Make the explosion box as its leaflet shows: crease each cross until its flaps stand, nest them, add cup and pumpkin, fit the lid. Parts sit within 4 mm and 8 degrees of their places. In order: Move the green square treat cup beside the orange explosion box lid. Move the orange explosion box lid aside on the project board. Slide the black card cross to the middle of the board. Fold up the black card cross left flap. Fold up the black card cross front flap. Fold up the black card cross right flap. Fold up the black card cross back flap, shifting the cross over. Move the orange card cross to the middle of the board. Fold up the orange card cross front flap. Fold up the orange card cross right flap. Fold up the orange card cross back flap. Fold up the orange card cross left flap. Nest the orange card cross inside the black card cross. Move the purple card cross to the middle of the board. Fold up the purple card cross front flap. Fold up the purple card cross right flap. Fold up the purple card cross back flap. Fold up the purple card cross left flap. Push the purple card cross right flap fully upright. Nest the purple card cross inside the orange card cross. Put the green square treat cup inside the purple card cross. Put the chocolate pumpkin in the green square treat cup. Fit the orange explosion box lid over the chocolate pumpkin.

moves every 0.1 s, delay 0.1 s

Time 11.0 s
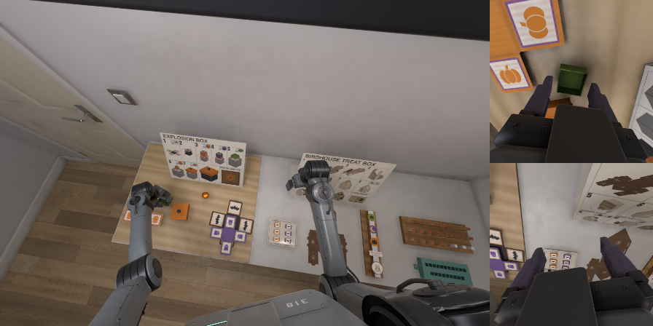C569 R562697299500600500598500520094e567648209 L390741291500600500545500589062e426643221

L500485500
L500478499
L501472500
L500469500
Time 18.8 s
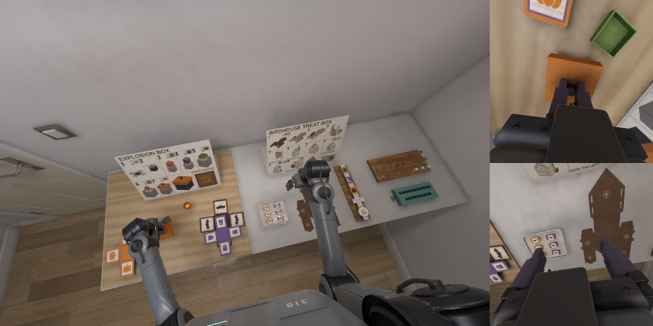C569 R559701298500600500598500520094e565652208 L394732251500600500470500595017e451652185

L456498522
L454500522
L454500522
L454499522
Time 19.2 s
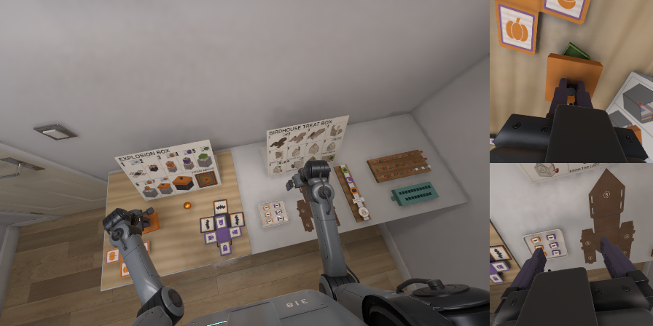C569 R559701298500600500598500520094e565652208 L373730261500600500470500595017e434652202

L456500521
L457501520
L467507516
L481515510
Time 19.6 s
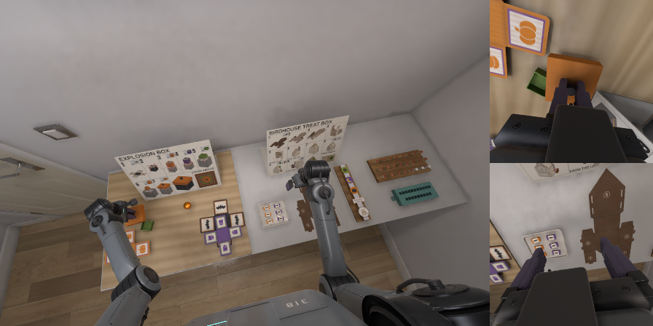C569 R559701298500600500598500520094e565652208 L354731270500600500470500595017e417645216

L493521504
L499520500
L500513500
L500506500
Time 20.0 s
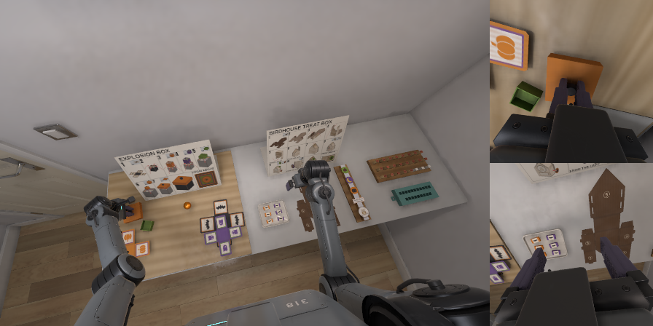C569 R559701298500600500598500520094e565652208 L351738272500600500470500595017e412642220

hold
L500500500
hold
L500500500500500500516
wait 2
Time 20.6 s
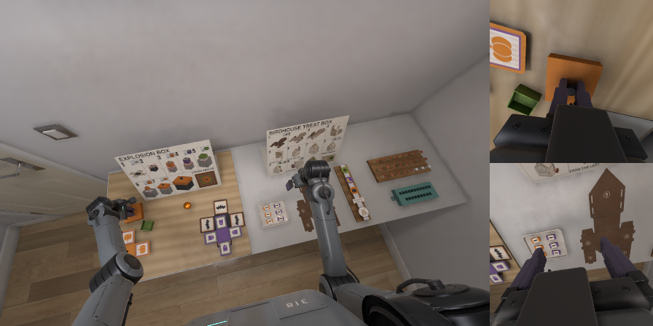C569 R559701298500600500598500520094e565652208 L351740272500600500470500595017e411642220

hold
hold
hold
L500497500
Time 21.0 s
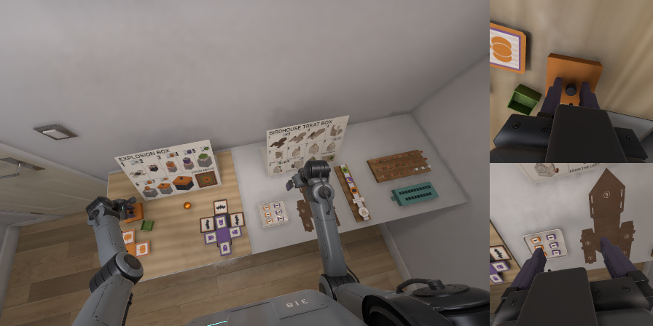C569 R559701298500600500598500520094e565652208 L351740272500600500470500595033e411642220

L500491500
L501487500
L501485500
L500489499
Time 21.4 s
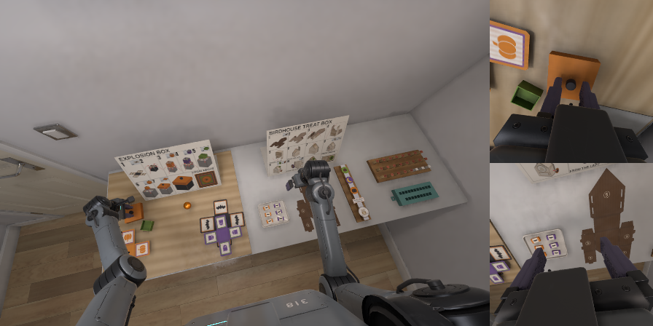C569 R559701298500600500598500520094e565652208 L351735272500600500470500595033e414644218

L499495500
L500499500
hold
hold
L500490500
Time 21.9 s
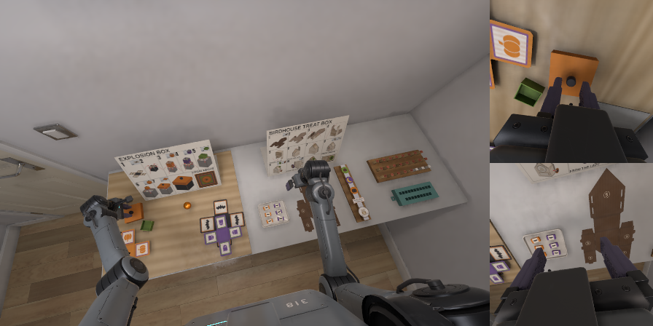C569 R559701298500600500598500520094e565652208 L351733272500600500470500595033e415644218

L500480500
L500477500
L500479500
L500487500
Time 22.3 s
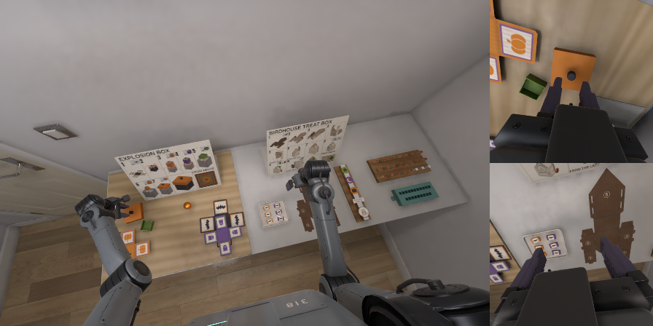C569 R559701298500600500598500520094e565652208 L351725272500600500470500595033e418646215

L500496500
hold
hold
B499499500
B493493501
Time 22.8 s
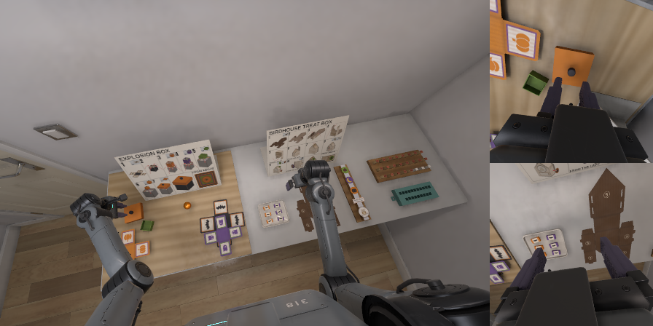C569 R559701298500600500598500520094e565652208 L351723272500600500470500595033e418646215

B483483501
B474474501
B471472501
B476477501
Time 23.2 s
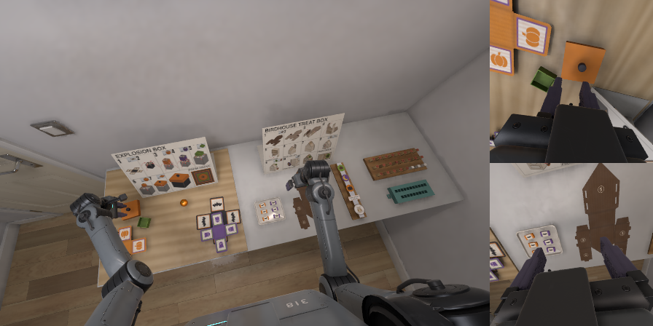C569 R563701291500600500598500519094e568652201 L354723267500600500471500596033e420646209

B487488501
hold
hold
hold
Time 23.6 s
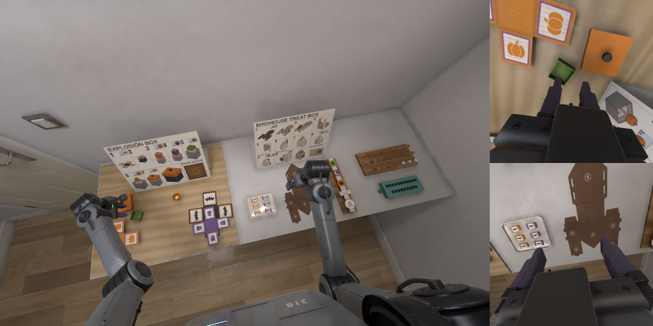C569 R561700298500600500598500521094e567651208 L353722269500600500469500595033e420645213

hold
hold
hold
L510501502500505500540
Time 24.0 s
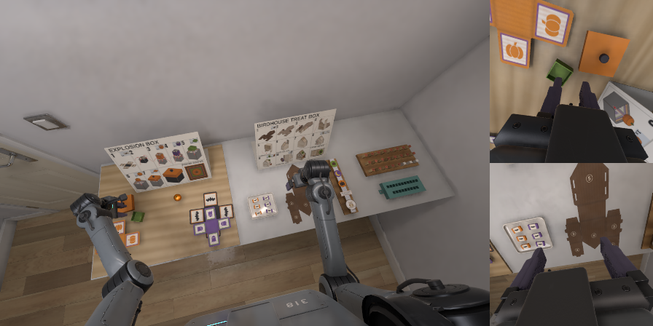C569 R562701301500600500598500520094e568652210 L354723275500600500470500596033e420645218

L522502503500511500540
L535504505500517500540
L543505507500521500540
L550505508500524500540
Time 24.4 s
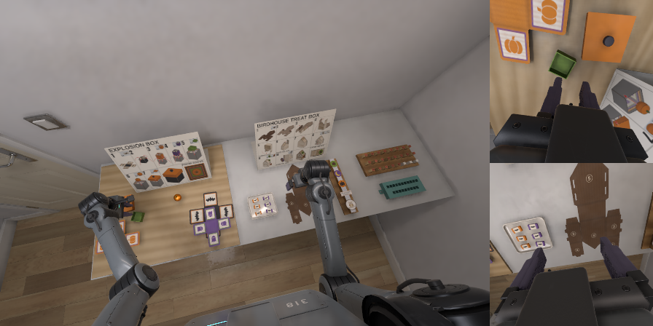C569 R562701301500600500598500520094e568652210 L362723276500600500485500599036e426648215

L553505509500526500540
L553506509500527500529
L553505509500527499500
L553505508500526499500
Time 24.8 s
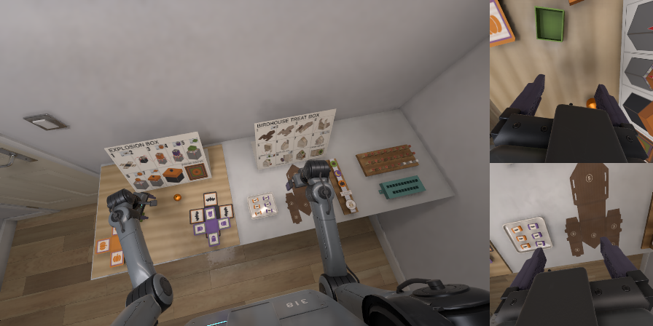C569 R563698298500600500598500520094e568649207 L386723277499600500524500597094e436648204

L553505509500526500500
L553506509500526500500
L553506509500526499500
L553505509500526499500
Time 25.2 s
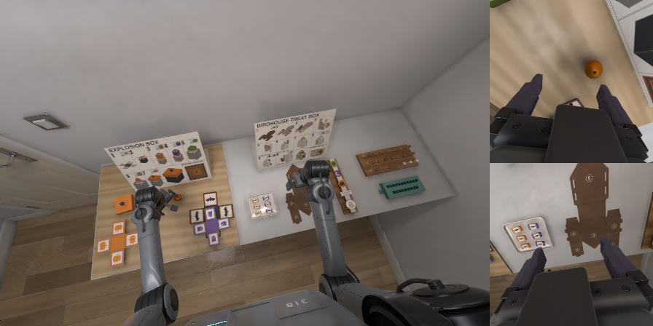C569 R563698298500600500598500520094e568649207 L409725281499600500560501580094e440649198

L553505509500526499500
L553505508500527500500
L553505508500527500500
L550505508500525499500
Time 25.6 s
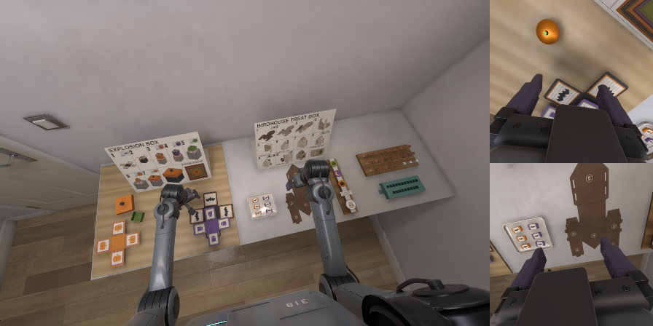C569 R563698298500600500598500520094e568649207 L433727284499600500587501549094e441649198

L546505508500522499500
L533507506500516499500
L519508503500509500500
L508505501500504500500
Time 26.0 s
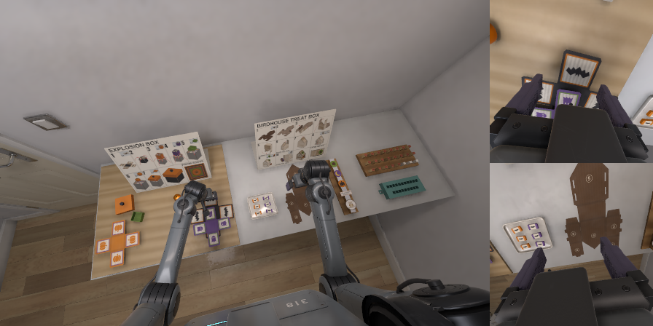C569 R563698298500600500598500520094e568649207 L452730287500600500598500518094e441649202

hold
hold
hold
L500507500501500499500e496499503
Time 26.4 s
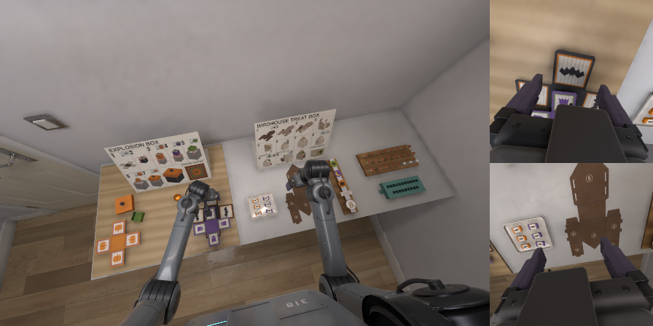C569 R562701301500600500598500520094e568652210 L454734291500600500599500514094e441651207

L500514500
L499518500
L500520500
L499518499
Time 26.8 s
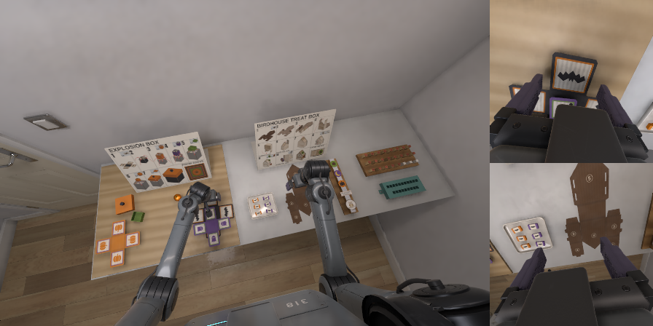C569 R562701301500600500598500520094e568652210 L454741291500600500599500514094e439651209

L499513500
hold
hold
L500500500
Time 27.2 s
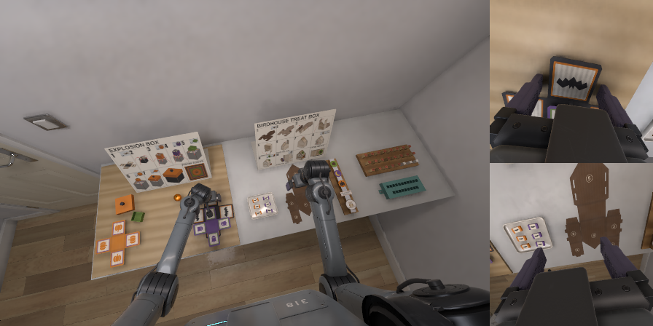C569 R563698298500600500598500520094e568649207 L454742288500600501599499514094e440648208

hold
L500500500500500500478
hold
hold
hold
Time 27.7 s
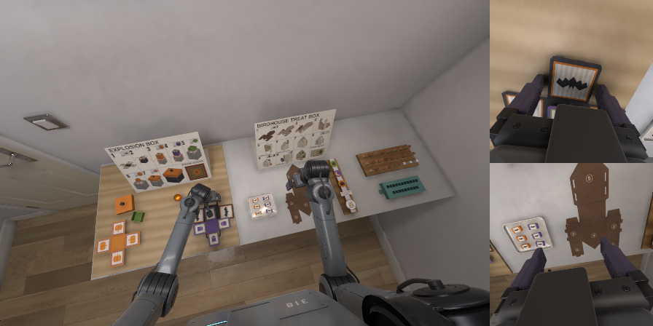C569 R563698298500600500598500520094e568649207 L454743288500600501599499514083e440648208

hold
hold
L500500500500500500497
L500500500500500500497
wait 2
L497500499500498500500
L494500499500496500500
L490501498500493500500
L488500497500492500500
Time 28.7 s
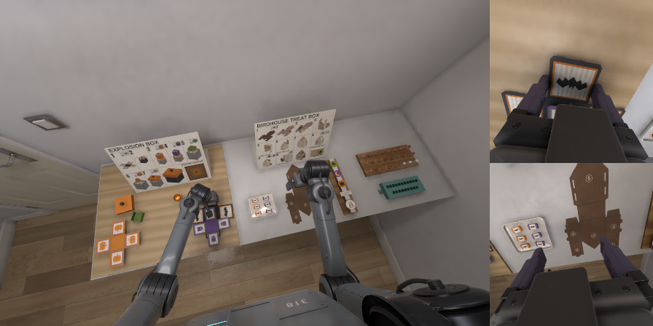C569 R563698298500600500598500520094e568649207 L453743287501600501599499517075e439648207

L494500498500498500500
L501500500500504500500
L506500501499508500500
L509500501499511500500
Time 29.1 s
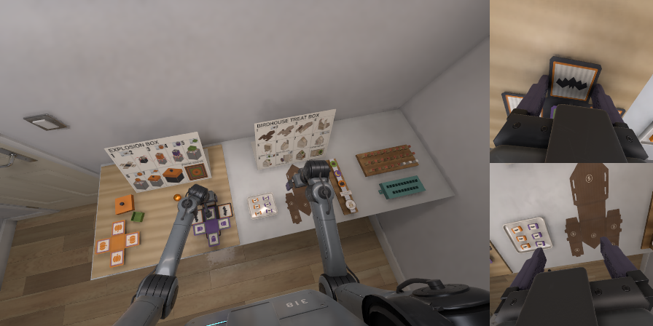C569 R563698298500600500598500520094e568649207 L452743287501600501598499520075e439648207

L512500502500512500506
L510500502501511500500
L502500501501504500500
L494500500500497500500
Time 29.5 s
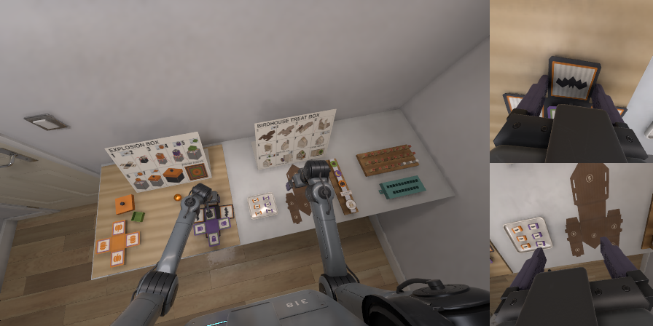C569 R562701301500600500598500520094e568652210 L455745291500600500600500508076e439650212

L489500499500492500500
L485500498500490500500
L483500497500490501500
L485500497500492501500
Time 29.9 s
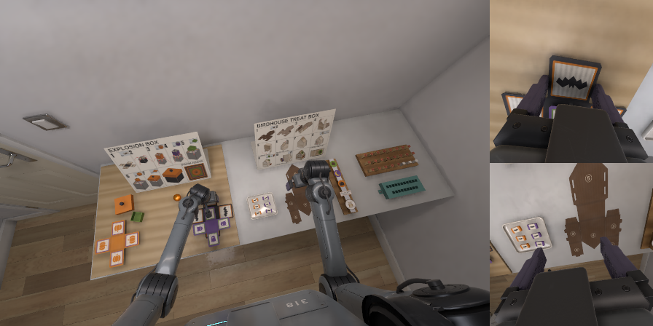C569 R563698298500600500598500520094e568649207 L453743287501600501599499516075e439648207

L491500498500498501500
L499500500499505501500
L503500502499509501500
L507500502500511501500
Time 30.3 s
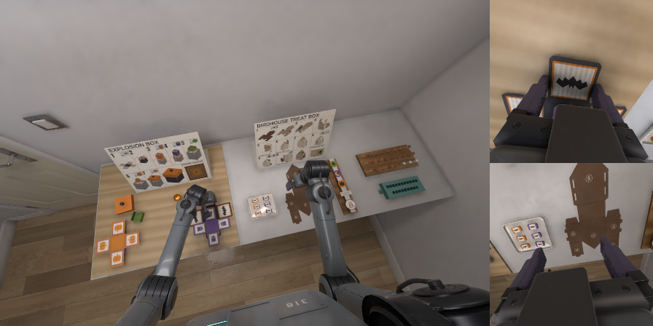C569 R563698298500600500598500520094e568649207 L451743287501600500598499519076e439648207

L510499503501512500500
L508499503500511500500
L500500501500504500500
L493500500500498500500
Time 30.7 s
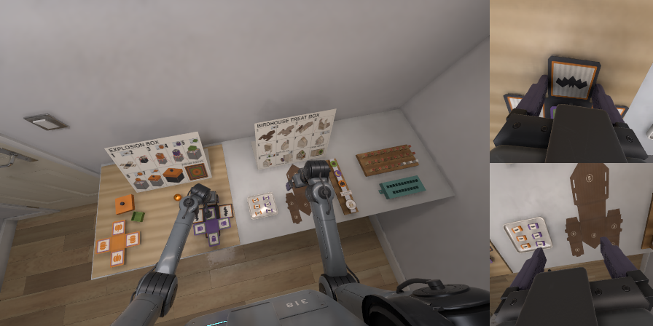C569 R562701301500600500598500520094e568652210 L453745291500600500600500508076e438650212

L488500499500493500500
L483500497500490500500
L482500496500490501500
L484500496500492501500
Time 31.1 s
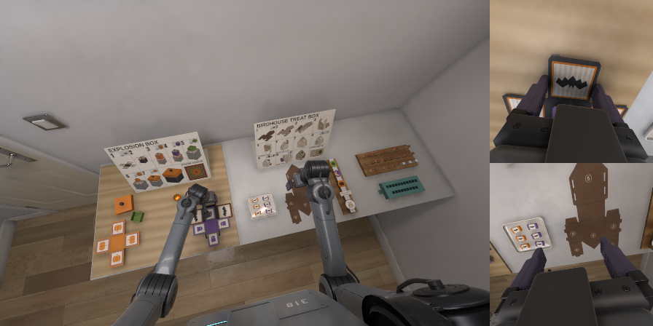C569 R563698298500600500598500520094e568649207 L451743287502600500599498516076e439648207

L491500498500498501500
L498500500500505502500
L503500502500510502500
L507500503500512501500
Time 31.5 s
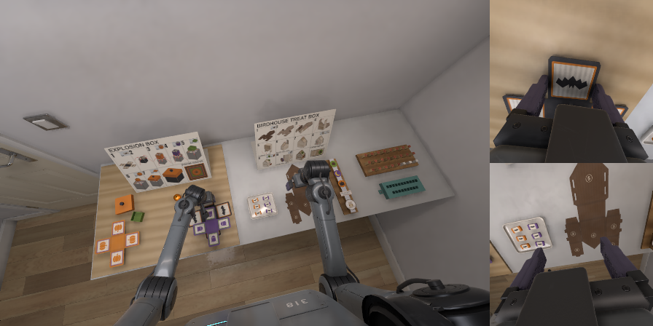C569 R563698298500600500598500520094e568649207 L449743286501600501598499521077e439648206

L509500503500512500500
L507500503500511500500
L500500501500505500500
L492499499500498500500
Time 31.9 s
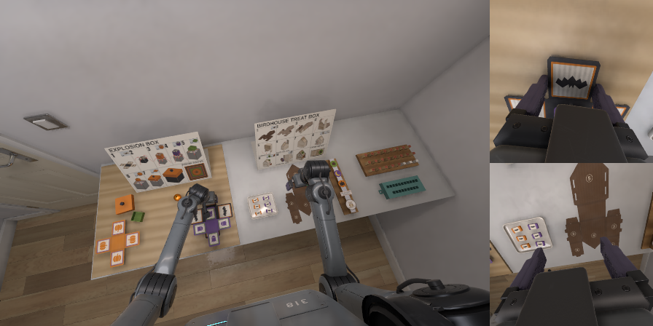C569 R562701301500600500598500520094e568652210 L452746291500600500600500509077e438650211

L487499498500493500500
L483500496500490501500
L482501495500490501500
L484501495500492501500
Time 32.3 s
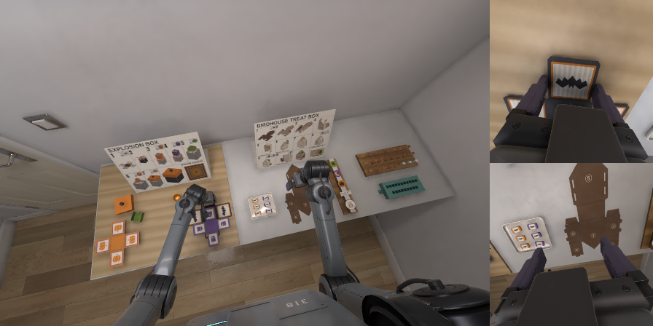C569 R563698298500600500598500520094e568649207 L449742287502600501599498516077e438648206

L491500498499498501500
L498500500499505502500
L503500502500510502500
L506500503500512501500
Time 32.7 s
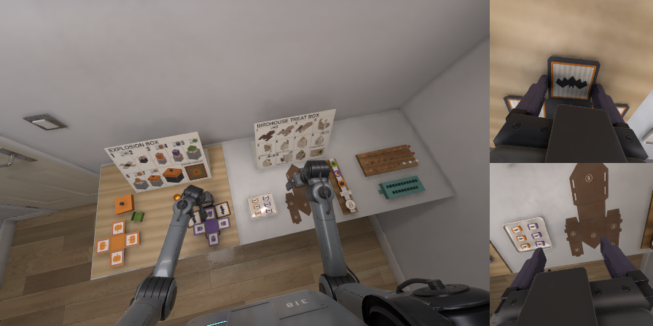C569 R563698298500600500598500520094e568649207 L447743286501600500598499522077e438648206

L508500503500513500500
L507500503500512500500
L499500501500505500500
L491500498500498500500
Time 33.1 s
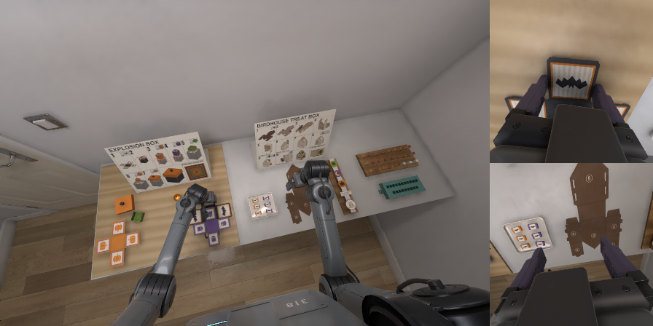C569 R563698298500600500598500520094e568649207 L451743287501600500600499509078e438648208

L486500497500494500500
L482500495500491501500
L482500494500491502500
L484500495499492502500
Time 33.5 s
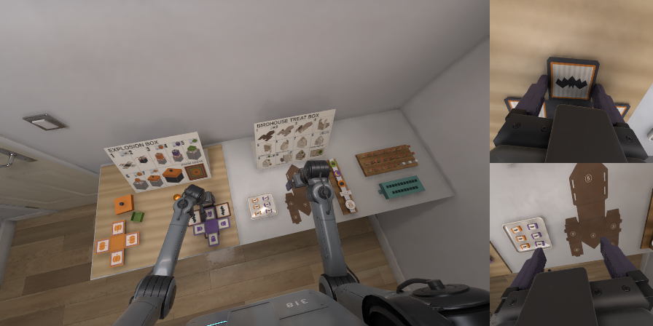C569 R563698298500600500598500520094e568649207 L447743286502600501598498518077e438648205

L493500498499501501500
L501500502500508501500
L503500502500509501500
hold
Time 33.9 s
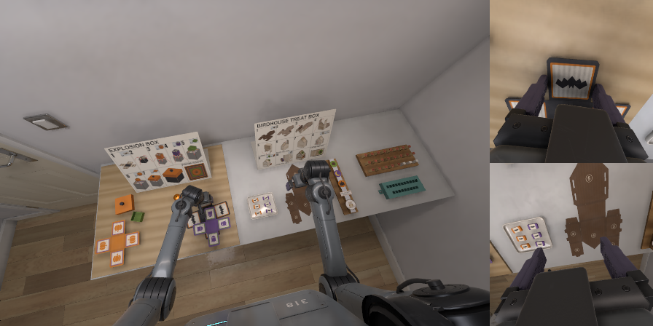C569 R563698298500600500598500520094e568649207 L446743286501600501598499519078e438648206

hold
hold
L495500499500502501500
L492500498500499501500
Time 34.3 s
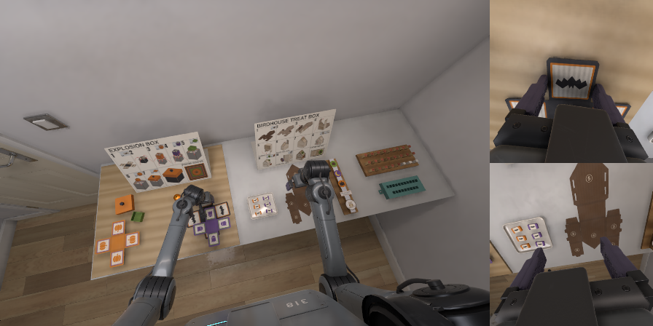C569 R563698298500600500598500520094e568649207 L447743286501600501599499517078e438648206

L488500496500496501500
L485500495499494501500
L490500497499499501500
L498500501500506501500
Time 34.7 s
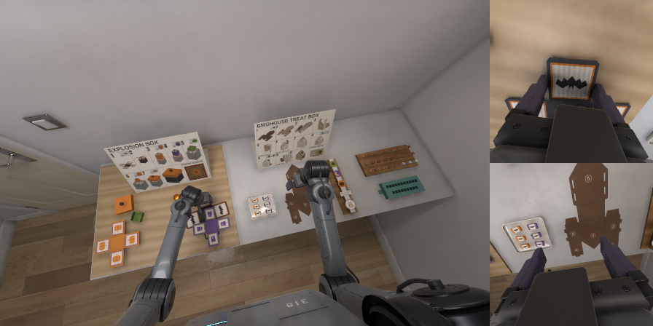C569 R563698298500600500598500520094e568649207 L445743286501600501597498523078e438648204

L503500503500510501500
L506500504500513501500
L507500504500514501500
L505500503500512501500
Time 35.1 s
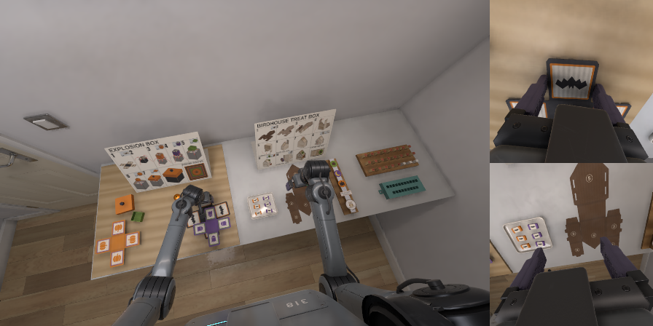C569 R562701301500600500598500520094e568652210 L446745290501600501599499515078e437651209

L498500500500505500500
L490500497500499500500
L485500495500494501500
L482500493499491501500
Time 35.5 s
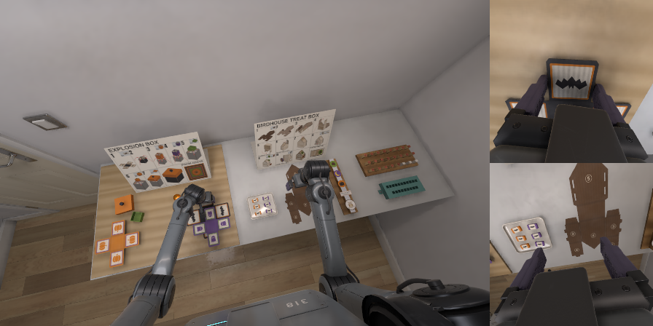C569 R563698298500600500598500520094e568649207 L448743287502600501599498510078e437648207

L482500493499492501500
L484500493499493502500
L490500497499499502500
L498501501499506501500
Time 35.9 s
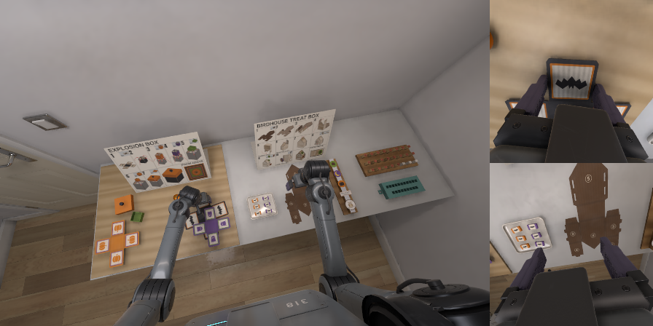C569 R563698298500600500598500520094e568649207 L443742285502600501597498523078e437648204

L503500503500511501500
L505499504500514501500
L506500504500514501500
L504500503500512501500
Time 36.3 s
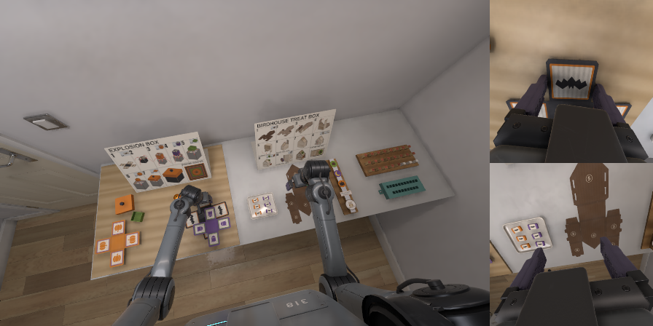C569 R563698298500600500598500520094e568649207 L445742286501600500599499516079e437648206

L497500500500506501500
L490500497500499500500
L485500495500495501500
L482500493500492501500
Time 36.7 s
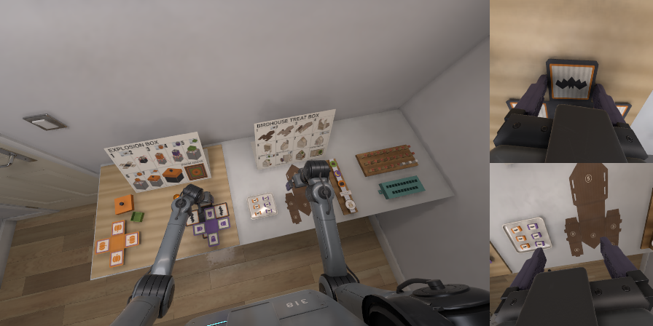C569 R563698298500600500598500520094e568649207 L446743287502600501599498511079e437648206

L481500492499491501500
L484500493499493502500
L491500497499500502500
L498501501499507502500
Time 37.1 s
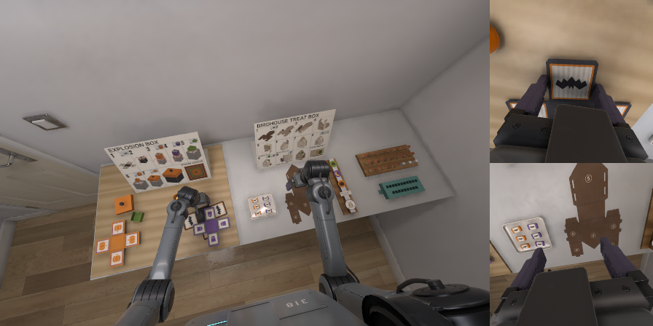C569 R563698298500600500598500520094e568649207 L441742285502600501597498524079e437648203

L502500503500511501500
L504500505500513501500
L505500505500514501500
L504500504500513501500e493498508
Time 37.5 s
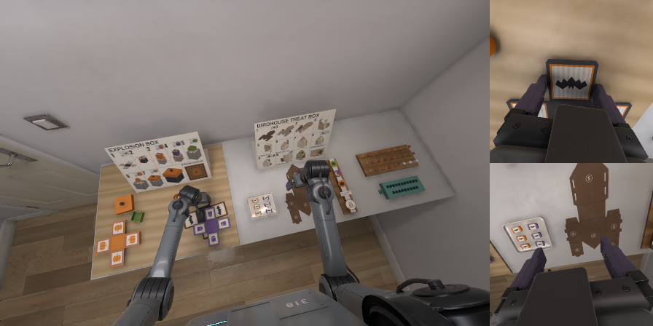C569 R563698298500600500598500520094e568649207 L444743286501600500599499514079e437648207

L497499500500505501500e493499502
L489500496500498500500
L484500494500494501500
L482500492499492501500
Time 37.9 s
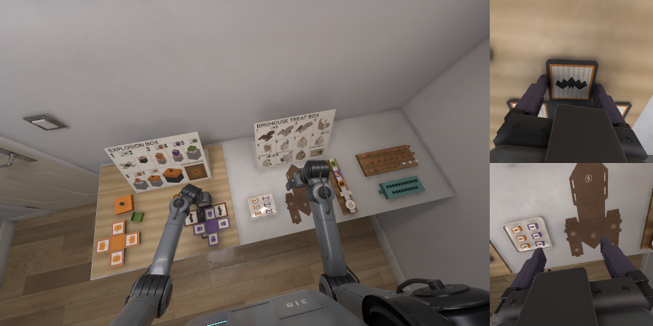C569 R563698298500600500598500520094e568649207 L444742287502600501599498511079e435648207

L482500492499492501500
L484501492500494502500
L490501496500500502500
L497500501499507501500
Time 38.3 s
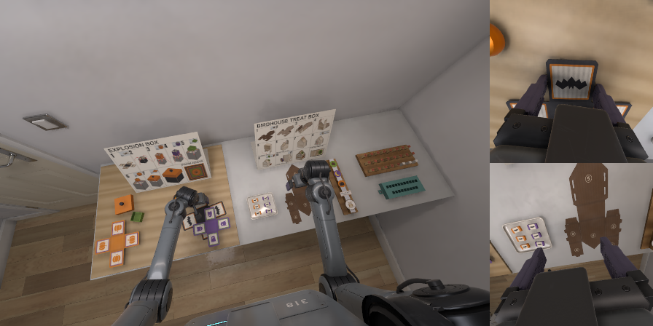C569 R563698298500600500598500520094e568649207 L440742285502600501597498524079e436648203

L502500504499511501500
L504500505500513501500
L505500505500514501500
L504499504500512501500
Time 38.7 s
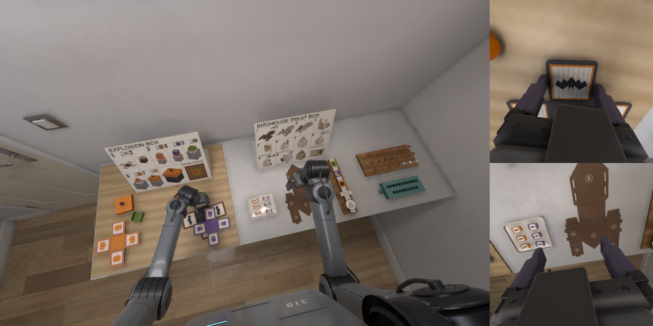C569 R563698298500600500598500520094e568649207 L442743286501600501599498514079e435647207

L496499500500505501500
L489500496500499501500
L484500494500495501500
L482500492499492501500
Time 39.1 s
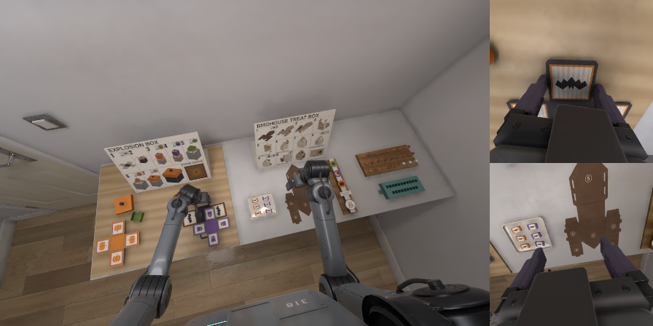C569 R563698298500600500598500520094e568649207 L442742286502600501599498512079e435648205

L482500491499492501500
L484501492499494502500
L493501498499502502500
L501500503499510501500
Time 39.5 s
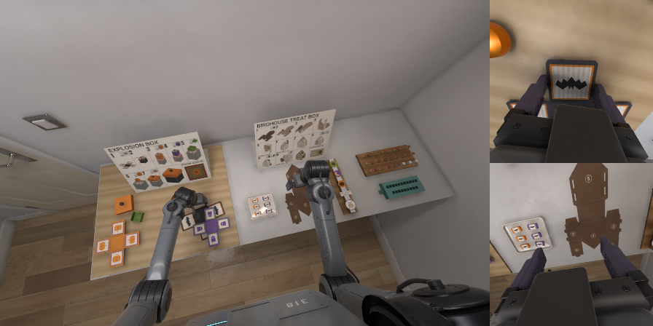C569 R563698298500600500598500520094e568649207 L438743284502600501597498524079e435648203

L502499504500511501500
hold
hold
hold
